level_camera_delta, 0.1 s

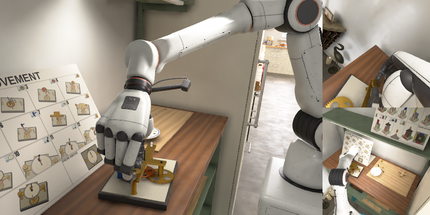R -43 327 535, -2 100 -7, -17 -7 -98, 10, tips 24 44 154, 25 87 157, 9 62 96, -14 59 85, -30 57 77. Camera 390, 2 29 96, 100 -7 0

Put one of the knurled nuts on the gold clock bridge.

R500501501499521500496t500502499i501497499m500500500r500500500l501500500
